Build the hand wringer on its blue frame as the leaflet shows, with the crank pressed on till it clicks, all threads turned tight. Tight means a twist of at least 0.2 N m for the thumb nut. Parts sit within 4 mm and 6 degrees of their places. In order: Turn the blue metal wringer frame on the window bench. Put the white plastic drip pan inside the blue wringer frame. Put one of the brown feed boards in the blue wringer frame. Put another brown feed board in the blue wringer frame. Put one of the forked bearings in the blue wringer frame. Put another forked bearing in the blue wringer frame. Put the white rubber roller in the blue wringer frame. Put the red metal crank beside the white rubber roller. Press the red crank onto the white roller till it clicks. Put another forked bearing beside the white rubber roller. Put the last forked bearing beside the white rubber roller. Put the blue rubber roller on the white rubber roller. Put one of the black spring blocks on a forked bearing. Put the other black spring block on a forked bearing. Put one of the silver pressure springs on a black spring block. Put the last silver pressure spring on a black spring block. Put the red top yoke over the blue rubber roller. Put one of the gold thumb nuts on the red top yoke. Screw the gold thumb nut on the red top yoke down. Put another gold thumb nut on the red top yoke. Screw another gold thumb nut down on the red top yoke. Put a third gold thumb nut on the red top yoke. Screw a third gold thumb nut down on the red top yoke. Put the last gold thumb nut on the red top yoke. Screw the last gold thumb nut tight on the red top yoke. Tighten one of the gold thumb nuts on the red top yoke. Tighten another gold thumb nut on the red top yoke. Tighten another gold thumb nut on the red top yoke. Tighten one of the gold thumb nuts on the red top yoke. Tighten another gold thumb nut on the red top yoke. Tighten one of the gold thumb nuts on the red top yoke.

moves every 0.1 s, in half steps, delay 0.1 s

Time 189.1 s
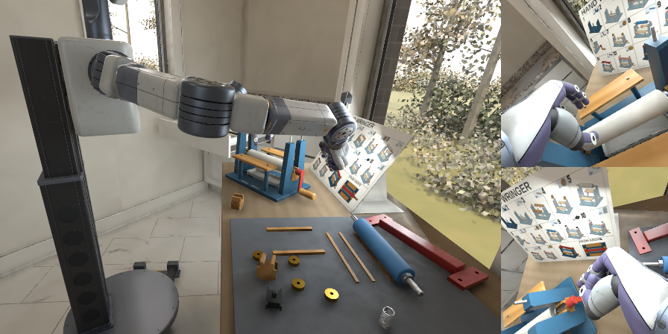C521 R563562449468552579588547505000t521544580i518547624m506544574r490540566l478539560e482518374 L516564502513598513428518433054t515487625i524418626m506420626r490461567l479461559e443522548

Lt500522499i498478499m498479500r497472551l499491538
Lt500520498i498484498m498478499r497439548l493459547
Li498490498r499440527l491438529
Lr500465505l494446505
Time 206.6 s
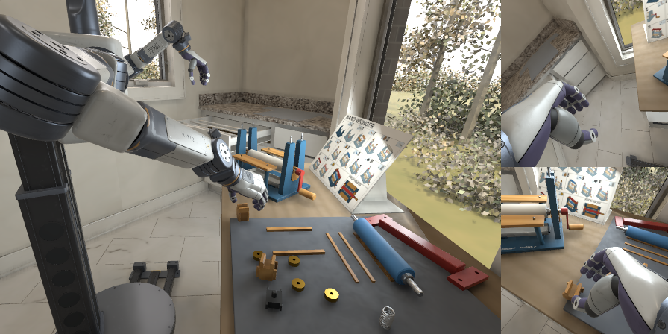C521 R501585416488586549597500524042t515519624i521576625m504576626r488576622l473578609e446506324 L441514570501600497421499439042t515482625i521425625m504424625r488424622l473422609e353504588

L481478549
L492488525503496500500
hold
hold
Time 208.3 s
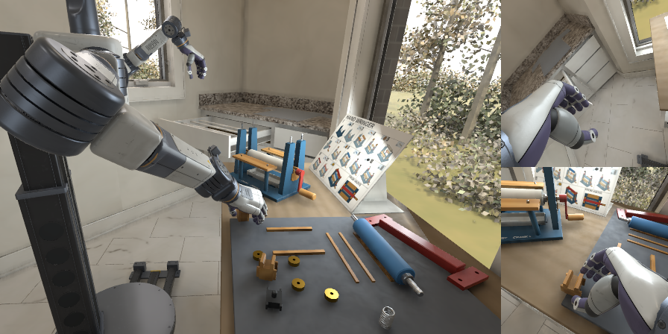C521 R501596416489587549597500523042t515519624i521576625m504576626r488576622l473578609e451511326 L438510579500600500424500435042t515482625i521425625m504424625r488424622l473422609e351503587

hold
Ri500493500
hold
Rt501502500
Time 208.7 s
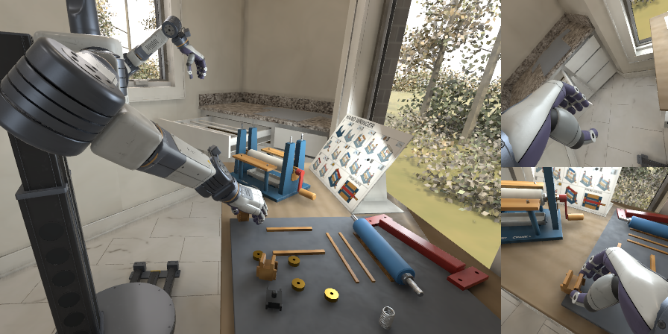C521 R502596416489587549597500523032t521525625i521568626m504576626r488576622l473578609e451511326 L438510579500600500424500435042t515482625i521425625m504424625r488424622l473422609e351503587

Rt500503499i500498499
Rt500505499i501497499
Rt500505498i501496499
Rt500505498
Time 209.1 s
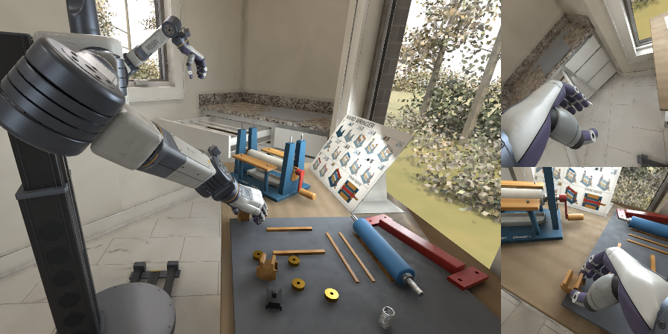C521 R502596416489587549597500523030t521527625i522568625m504576626r488576622l473578609e451511326 L438510579500600500424500435042t515482625i521425625m504424625r488424622l473422609e351503587

Ri500495499
hold
hold
R502488499
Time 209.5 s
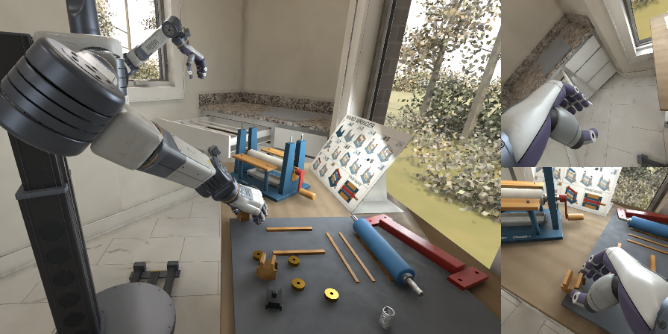C521 R502596416489587549597500523030t521527624i522568625m504576626r488576622l473578609e451511326 L438510579500600500424500435042t515482625i521425625m504424625r488424622l473422609e351503587

R502474499
R500458500
R498454501
R498456501
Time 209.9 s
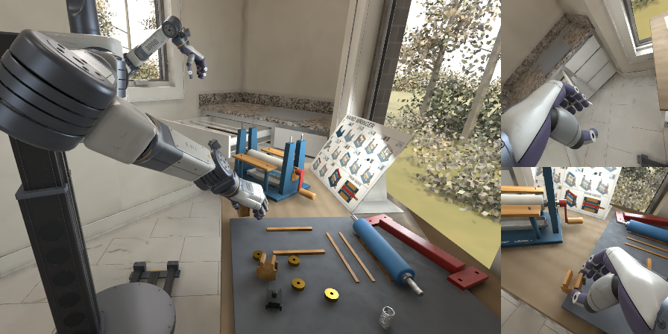C521 R502590416489587549597500523030t521527624i522568625m504576626r488576622l473578609e448508325 L438510579500600500424500435042t515482625i521425625m504424625r488424622l473422609e351503587

R500464500
R500478500
hold
hold
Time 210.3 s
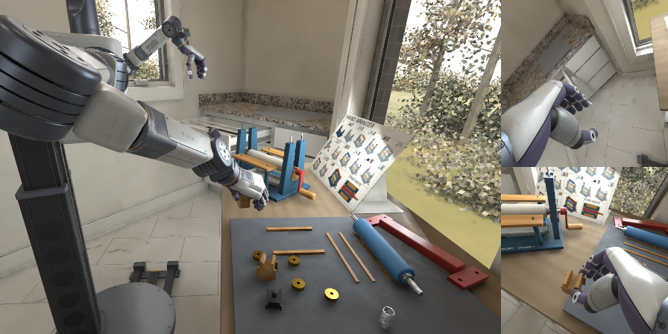C521 R502585416489587549597500523030t521527624i522568625m504576626r488576622l473578609e446506324 L438510579500600500424500435042t515482625i521425625m504424625r488424622l473422609e351503587

hold
R487490503
R469480507
R452470511
R446468513
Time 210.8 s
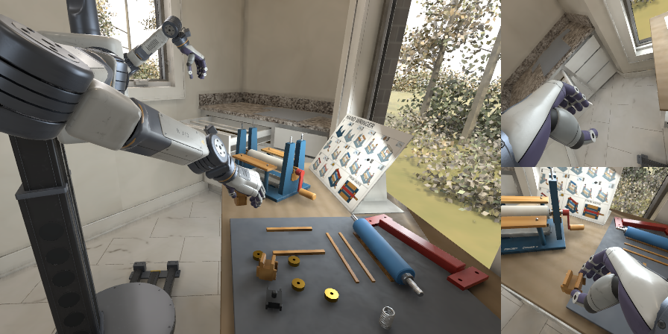C521 R497582417489587549597500523030t521527624i522568625m504576626r488576622l473578609e442505323 L438510579500600500424500435042t515482625i521425625m504424625r488424622l473422609e351503587

R452470511
R465478508
R481488505
hold
